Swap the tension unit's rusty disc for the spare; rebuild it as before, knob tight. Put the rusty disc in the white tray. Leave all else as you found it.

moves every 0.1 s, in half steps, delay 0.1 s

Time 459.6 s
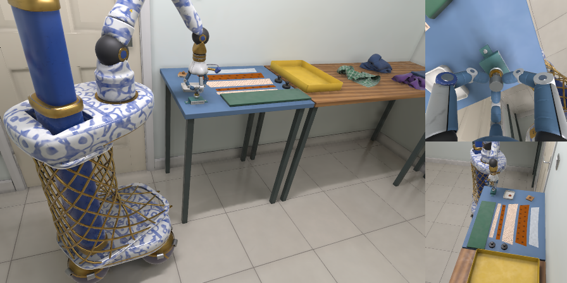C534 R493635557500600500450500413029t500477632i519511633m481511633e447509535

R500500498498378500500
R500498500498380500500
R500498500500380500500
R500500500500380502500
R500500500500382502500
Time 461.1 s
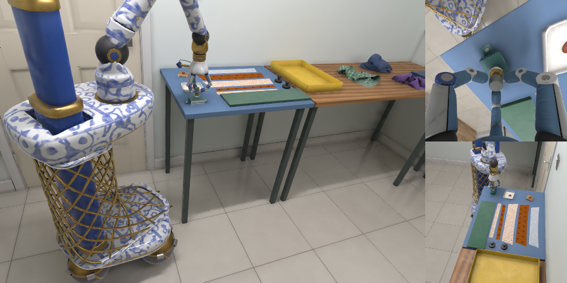C534 R493635557500600500540500592031t500476632i520512633m480512633e464509515

R500500500498382500500
R500500500498382500500
R500500500500380502500
R500500500500380502500
R500500500500382500500
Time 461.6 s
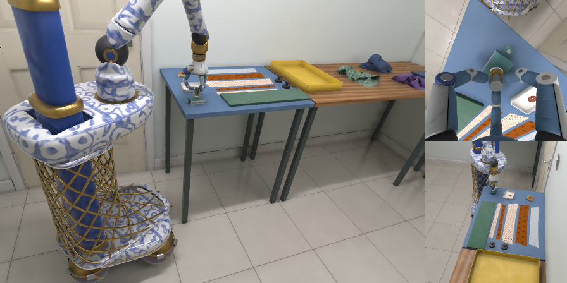C534 R493635557500600500438500579031t500476632i520512633m480512633e470512507

R498500500500382500500
R500500500498380500500e531522465
R502500500498380500500
R500502500500380500500
R498500500500380502500
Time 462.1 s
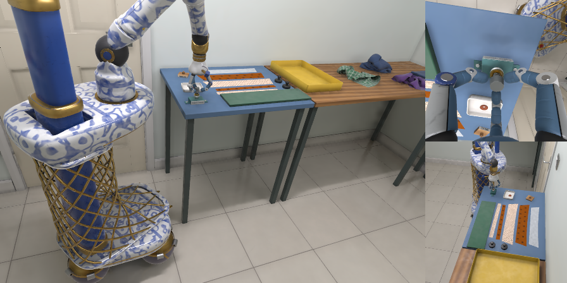C534 R493635557500600500401500483031t500476632i520512633m480512633e477517499

R500500500500380502500e536536460
R502500500500390500500
R500502500500430500500
R498500500500472500500
hold
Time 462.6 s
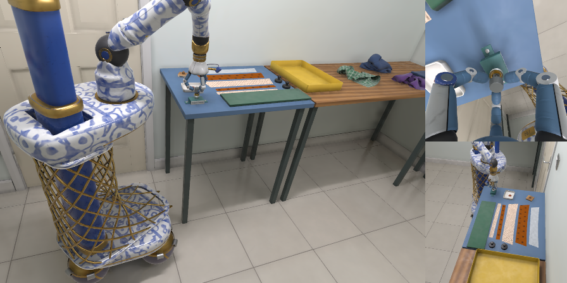C534 R493635557500600500448500415031t500476632i520512633m480512633e483524492

hold
Rt500503500i497498500m503498500
Rt500506500i495497500m504497500
Rm504497500
Rt500504500i495497500m505497500
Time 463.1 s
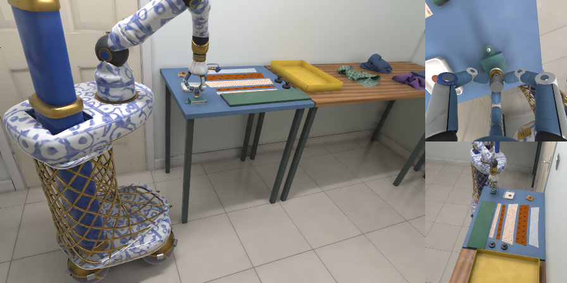C534 R493635557500600500449500414024t500480632i517510633m482510633e483523492

R500500500t500503501i495497500m502499500
Rt500498500i499499499
Rt500503497i494496495m507496495
Rt500507494i488493490m513493490
R500500500500504500500t500509494i486492489m514492489
R500500500500526500500t500509495i485492490m514492490e498498502
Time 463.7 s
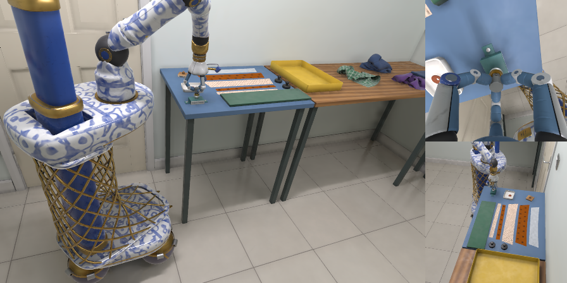C534 R493635557500600500448500415019t500483631i515508632m484509632e483523492

R500498500500554500500m515492490
R500498500500586500500i485492489m515492489
R500500502500608498500t500510494i485491488m517492488
R500500502500618498500
R500498502500622500500
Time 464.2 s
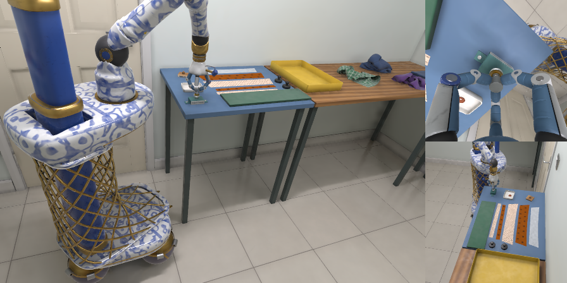C534 R493635557500600500403500475019t500483632i514509632m484508632e478518498

R500498502502622500500
R500498502500622500500
R500498502500622500500e475482531
R500498502500622500500
R502498502500620498500
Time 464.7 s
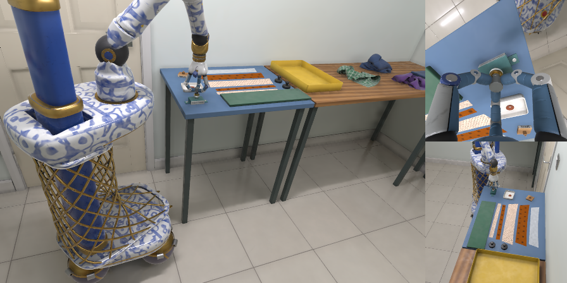C534 R492635557500600500434500575019t500483632i515509633m484508633e471512506

R502498502500620498500
R502498502502620500500
R502498502502622500500
R502498502500622500500
R502498500500620500500
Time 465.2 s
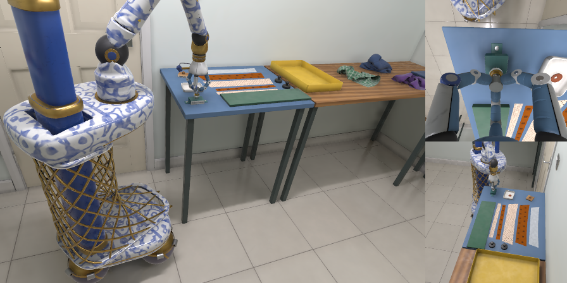C534 R492636557500600500535500594019t500483632i515508633m484508633e464509514

R502498500500622498500
R502498500500620498500e480496522
R502498500500622500500
R502498500502622500500
R502498500500620500500
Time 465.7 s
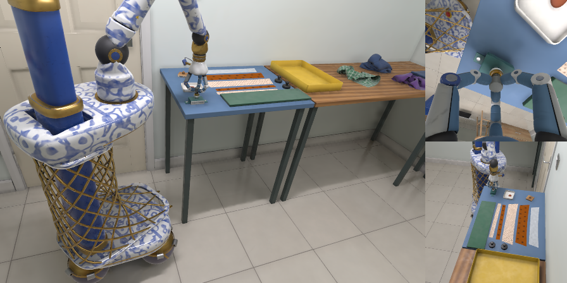C534 R492636557499600500599501512019t500483632i514508633m484508633e459508521

R502498498500620498500m517493488
R502498498500620498500
R500498498500620500500
R500498498500622500500
R500498498500620500500
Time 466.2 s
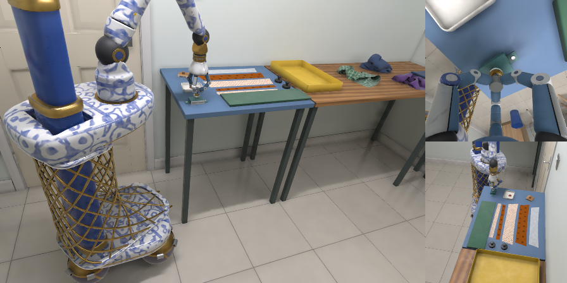C534 R493636557499600500557501418019t500483632i515508633m484508633e453508528

R500498498500620498500
R500498498500620498500
R500498498500620500500e480502522
R500498500500622500500
R500498500500620500500
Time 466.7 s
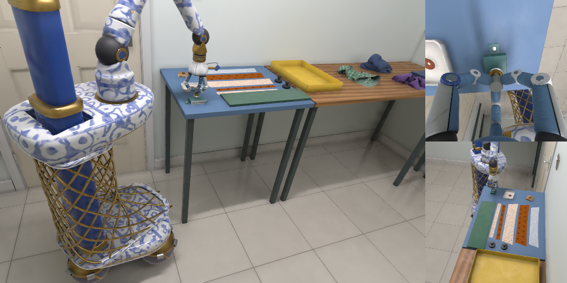C534 R493636557500600500453500411019t500483632i514509633m484508633e448509534

R498498500500612500500
R500498500500572500500e477508527
R500498500500528500500
Ri485490488m517494488
hold
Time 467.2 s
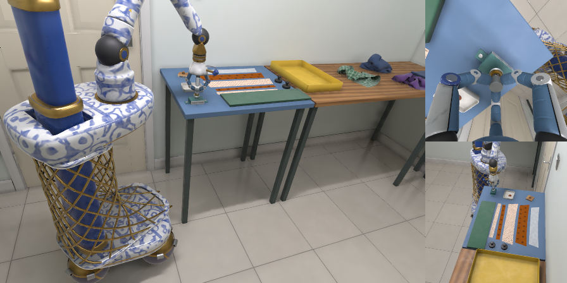C534 R493636557500600501414500448019t500483632i515509633m484508633e444510539

Rt500507495i488492491m514495491
R500498500500496500500t500502498i496497497m505498497
R500498500500494500500t500499500i501500500m499500500
R500498500500492500500t500499500i501501500m499501500
R500498500500488500500t500498500i502501500m498501500
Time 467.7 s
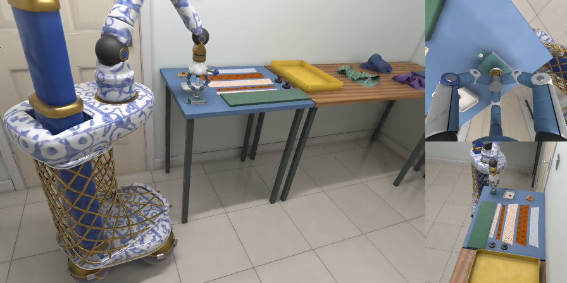C534 R493636557500600501417500445021t500482632i516509633m483509633e444510539

R500498500500470500500t500497500i502501500m498501500
R500500500500446500500t500495500i504502500m496502500
R500500500498416500500m497502500
R500500500498392500500
R500498500500382500500
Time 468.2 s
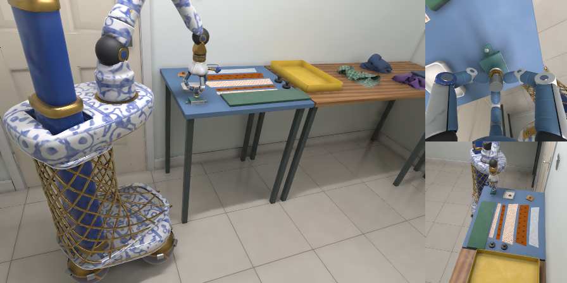C534 R493636557500600500461500408030t500477632i520511633m479511633e447509536

R500498498500380500500
R500500498500380500500
R500500500500382500500
R500500500500382502500
R500498500500380502500
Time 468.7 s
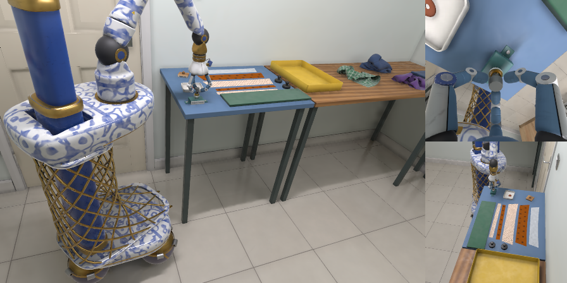C534 R493636557500600500563500422031t500477632i520512633m479511633e452508529

R500498500500380500500e525498469
R500500500500380500500
R500500500500382500500
R500500500500382500500
R500500500500380500500
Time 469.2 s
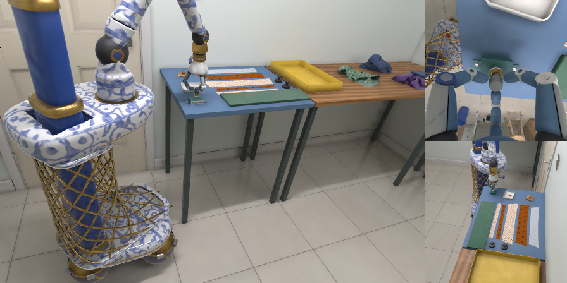C534 R493635557500600500598500518031t500477632i520512633m479511633e457508522

R500500500498380502500
R500500500498380502500
R500500500500382500500
R500500500500380500500
R500500500500380500500e527508469
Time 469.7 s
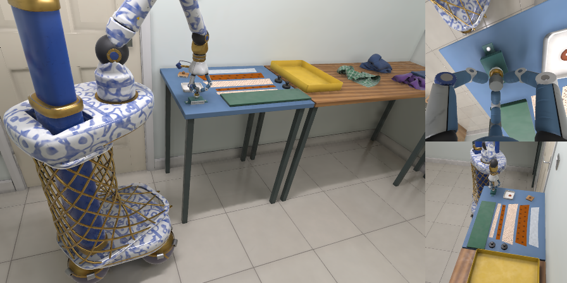C534 R493635557500600500530500595031t500477632i520512633m479511633e463509516

R500500500498382500500
R500500500498382500500
R500500500500380500500
R500500500500380502500
R500498498500380502500
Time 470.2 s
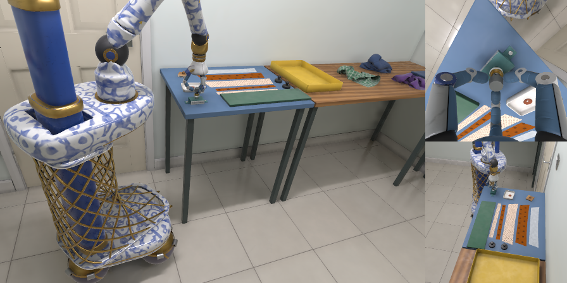C534 R493635557500600500430500572031t500477632i520512633m479511633e470512508

R500500500498380500500
R500500500500382500500e531522465
R500500500500380500500
R500500498500380500500
R500500500500380500500
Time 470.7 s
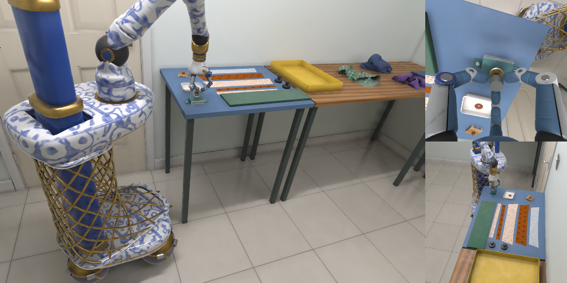C534 R493635557500600500404500472031t500477632i520512633m479511633e477517499

R500500502500382500500
R500500500498390500500
R500500500498430500500
R500500500500470500500
hold
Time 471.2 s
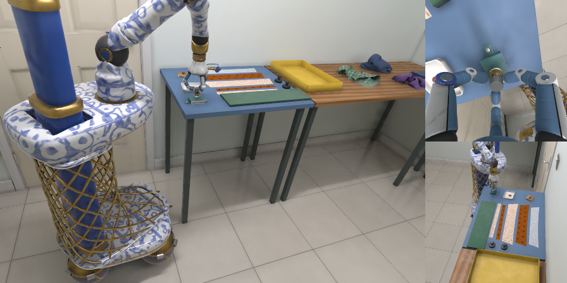C534 R493635557500600500449500414031t500477632i520512633m479511633e482522494

hold
Rt500503501i497498500m503499500
Rt500506501i495497500m505498500
hold
Rt500504500i495497500m505497500
Rt500504499i495497499m505497499
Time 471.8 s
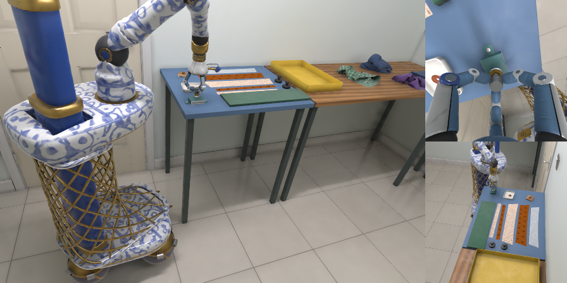C534 R493635557500600500449500414022t500482633i516509633m483510633e482522494

Rt500501498i496498497m504498497
Rt500505495i490495492m510495492
Rt500510493i485492488m515491488
R500500500500504500500t500511493i484491488m516491488
R500498500500528500500e498498502
R500498500500556500500i485491488
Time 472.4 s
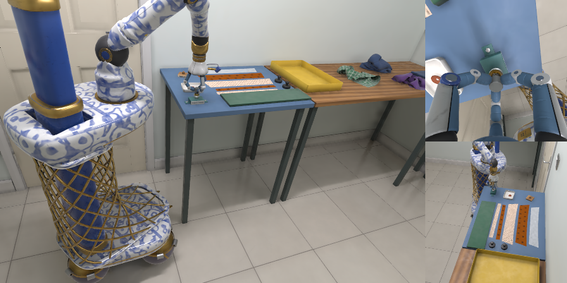C534 R493635557500600500446500416019t500483632i514509633m484508633e482522494

R500498500500586500500
R500498502500608500500t500510494
R500498502500618500500
R500498502502620498500
R500498502500620498500
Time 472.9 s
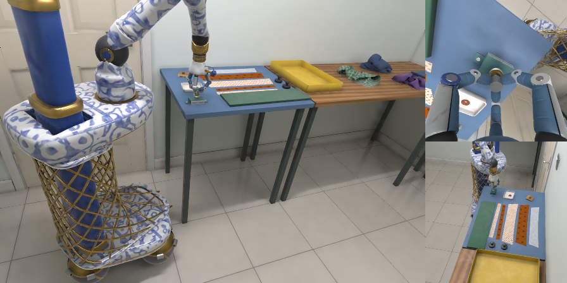C534 R492635557500600500401500487019t500483632i514509633m484509633e475515501

R500498502500620500500
R500498502500622500500
R502498502502620500500
R502498502502620500500
R502498502500620500500
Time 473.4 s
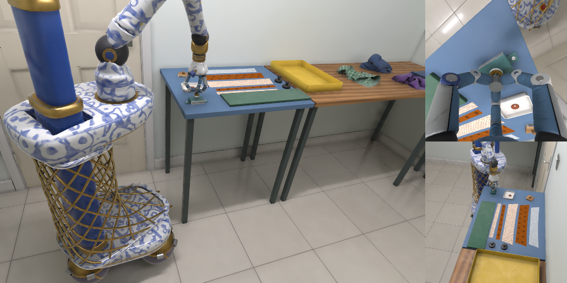C534 R492636557500600500442500581019t500483632i514509633m484509633e468511510

R502498502500620500500
R502498500500622498500e478492524
R502498500500622498500
R502498500500620500500
R502498500502620500500
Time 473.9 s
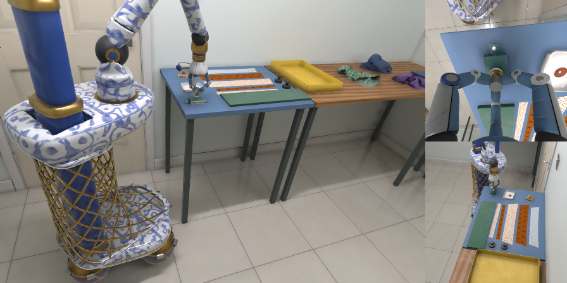C534 R492636557500600500545500589019t500483632i514508633m484508633e462509517

R502498500500620500500
R502498498500620500500
R502498498500622500500
R502498498500622498500
R502498498500622498500
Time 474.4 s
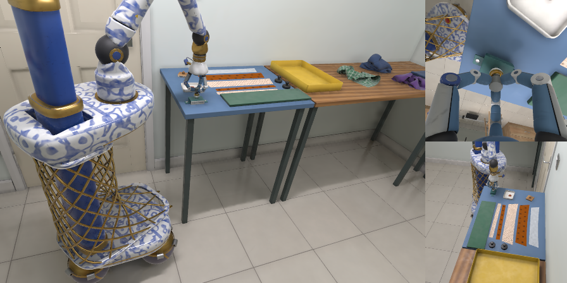C534 R492636557499600500600501502019t500483632i514508633m484508633e457508524

R500498498500622498500i486490488
R500498498500620500500
R500498498500620500500
R500498498500620500500
R500498498500620498500
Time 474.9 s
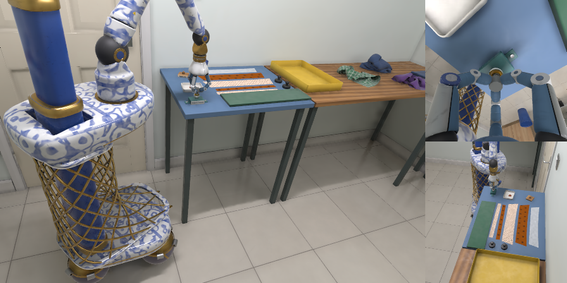C534 R493636557499600500548500412019t500483632i514508633m484508633e451508531

R500496498500620498500e480502520
R500496500500620500500
R500498500500620500500
R498498500500622500500
R498496500500612500500
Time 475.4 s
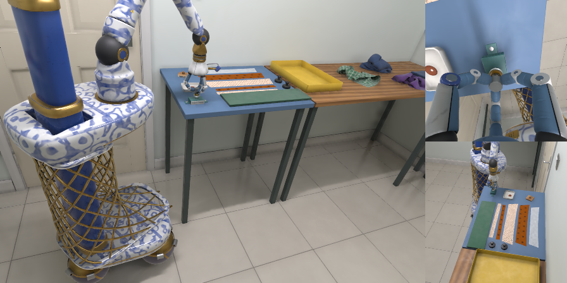C534 R493636557500600500445500417019t500483632i514508633m484508633e446510537

R500496500500572500500
R500496500500528500500
hold
hold
hold
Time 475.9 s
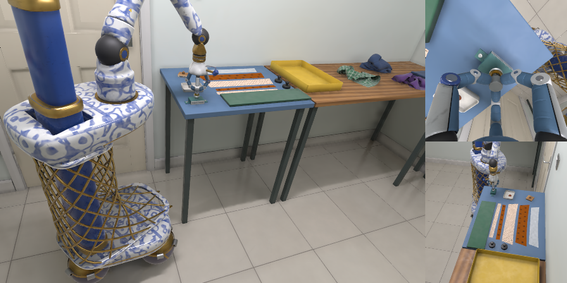C534 R493636557500600500415500448019t500483632i515508633m484508633e444510539

Ri486490488m517493487
R500496500500498500500t500505497i492494494m509496494
R500496500500496500500t500499500i499500500m501500500
R500496500500494500500i501500500m499500500
R500498500500492500500t500498500i502501500m498501500
R500500500500480500500t500498499i502501499m498501499
R500500500500458500500t500497499i502501499m498502499
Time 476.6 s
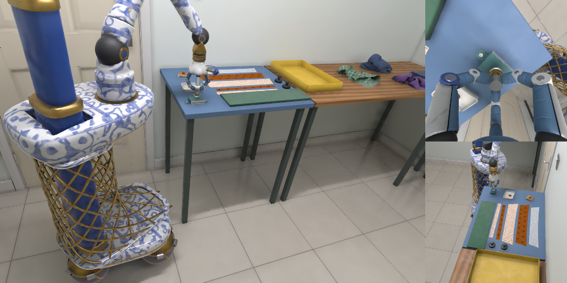C534 R493636557500600500418500443022t500481633i516509633m483509633e444510539

R500500500500430500500t500496500i504503500m497503500
R500500498498402500500
R500498500498386500500
R500498500500380500500
R500500500500380500500
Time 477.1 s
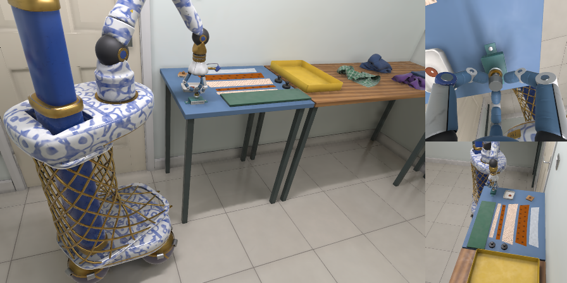C534 R493636557500600500481500402031t500477632i520512633m480512633e448509534

R500500498500380500500
R500500500500382500500
R500500500500382502500
R500500500500382502500
R500500500500380500500
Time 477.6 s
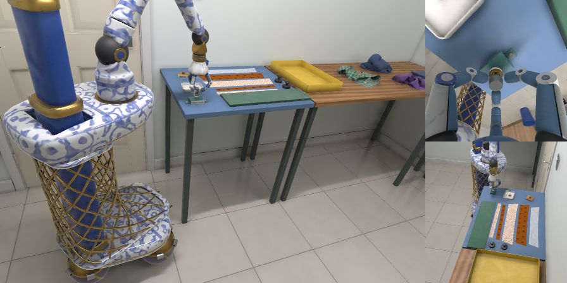C534 R493636557500600500578500437031t500477632i520512633m480512633e454508527

R500500500500380500500
R500500500498380500500
R500500500498382500500
R500500500500380502500
R500500500500380502500
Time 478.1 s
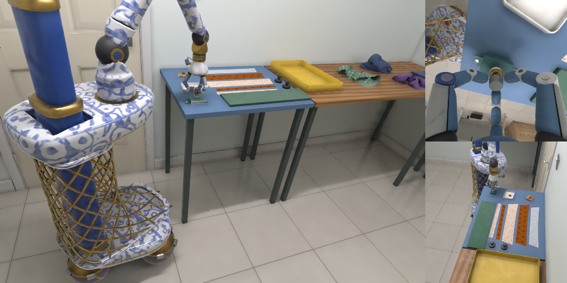C534 R492636557500600499592500539031t500477632i520512633m480512633e459508521

R500500500500382500500e525504469
R500498500500382500500
R500498500500380500500
R500500500498380500500
R500502500498380500500
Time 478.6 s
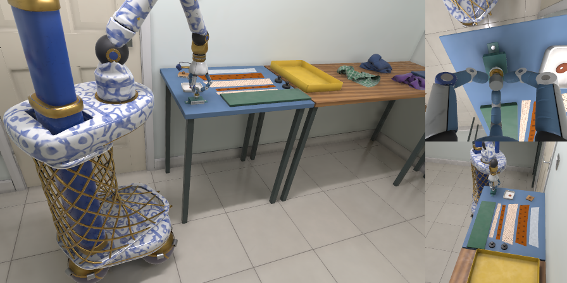C534 R492636557500600500509500600031t500477632i520512633m480512633e465509514

R500500500500382500500
R500500500500380502500
R500500500498380500500
R500500500498380500500
R500500500500382500500e530520463
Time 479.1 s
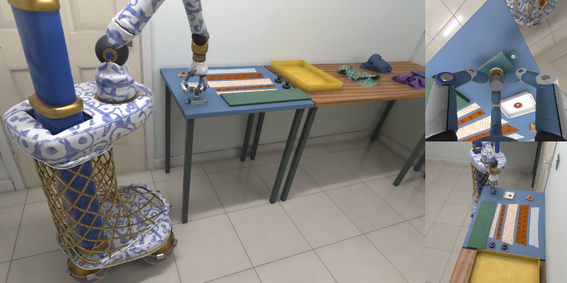C534 R493636557501600500417501555031t500477632i520512633m480512633e471512507

R500500500500380502500
R500500500500380502500
R500500500500380500500
R500500498500380500500
R500502498500380500500
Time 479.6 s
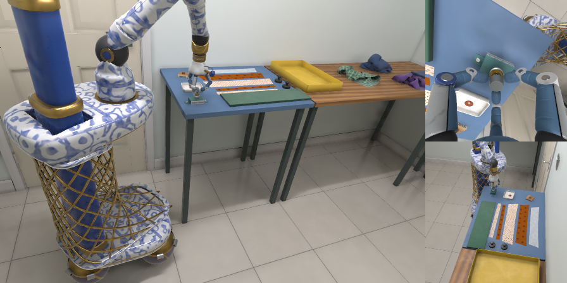C534 R493635557500600500412500453031t500477632i520512633m480512633e479519497

R500502500500406500500
R500500500500452500500
hold
R500500500500500500500
R500500500
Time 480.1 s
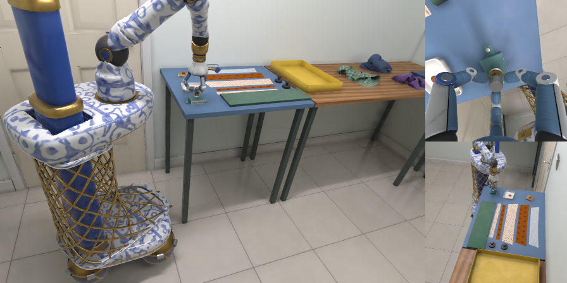C534 R493636557500600500448500414031t500477632i520512633m480512633e481521494

Rt500506500i495497499m505497499
R500498500500500500500
hold
Rt500503500i496497500m504498500
R500500500t500498500i496497500m499500500
Rt500499500i500499500m501499500
Rt500504497i494497496m507496496
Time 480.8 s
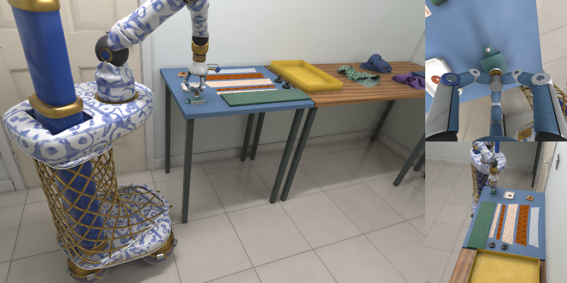C534 R493636557500600500448500414022t500481633i515509633m483509633e481521494

Rt500508495i490494492m512493492
R500500502500514500500t500505497i493496495m508496495
R500500502500538500500t500505497i492496494m508495494
R500500502500568500500t500506496i490495493m510494493
R500500500500596500500t500507496i489494492m512493492e480480522
R500498500500612498500t500508495i487493491m513492491
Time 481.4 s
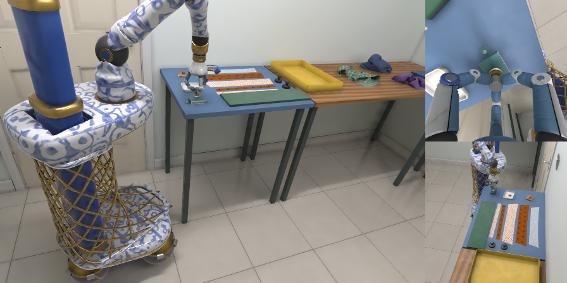C534 R493636557500600500422500437019t500483632i515509632m484509632e479519498

R500498500500618498500t500509494i486492489m515492489
R500498502500618500500t500510494i485491489
R500498502502618500500
R500498502500618500500
R500498502500618500500
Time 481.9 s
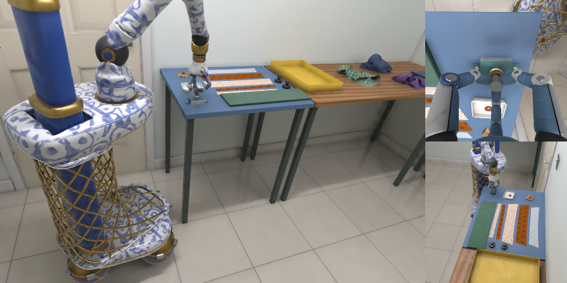C534 R492636557500600500407500536019t500483632i515509632m484509632e471513506

R502498500500618500500
R500498500500618498500
R502498500500618498500
R502498500500618500500
R502498500500616500500
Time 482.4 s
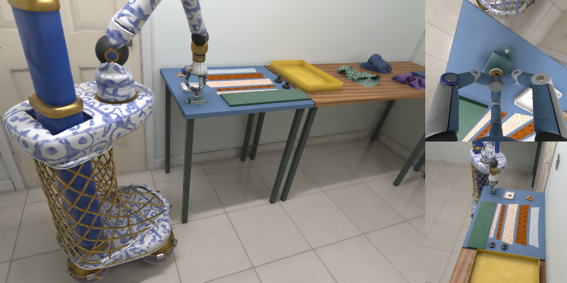C534 R492636557500600500487500599019t500483632i515509632m484509632e464510514

R502498500500616500500e482494522
R502498500502618498500
R502498500502618498500
R502498500500618500500
R502498498500616500500m516492488
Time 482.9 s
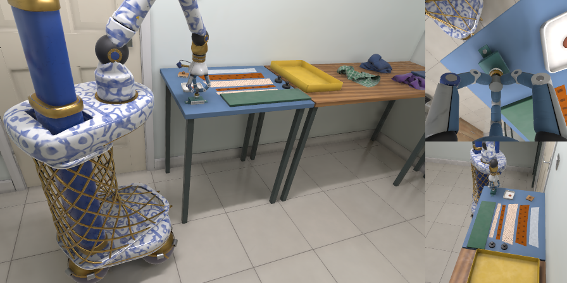C534 R492636557500600500580500560019t500483632i515509632m484509633e459508521

R500498498500618500500
R500498498500616500500
R500498498500616500500
R500498498500618500500
R500498498500616498500
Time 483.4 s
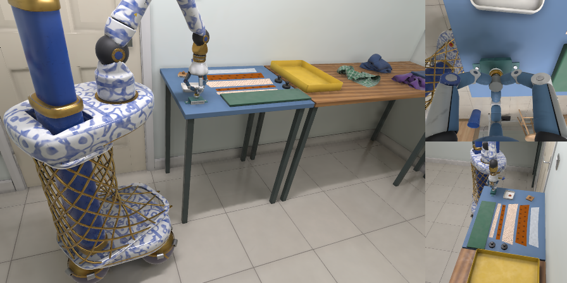C534 R493636557499600500592501460019t500482632i515508632m485509633e454508527

R500498498500618498500
R500498498500604500500e484500518
R500498498500584500500
R500498500500566500500
R500498500500560500500
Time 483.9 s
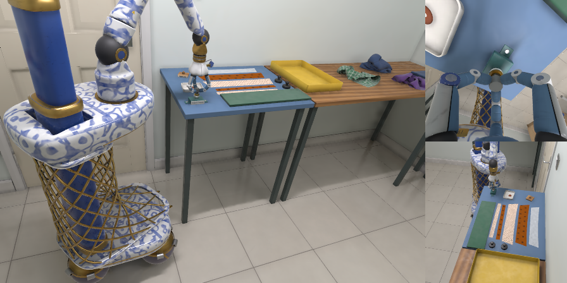C534 R493636557500600500525500403019t500482632i515508632m485509633e450509532

R500498500500560500500t500507496i489494492m512495492
R500498500500560500500
R500498500500560500500
R500498500500560500500t500506496
R500498500500560500500i488496492m510493492
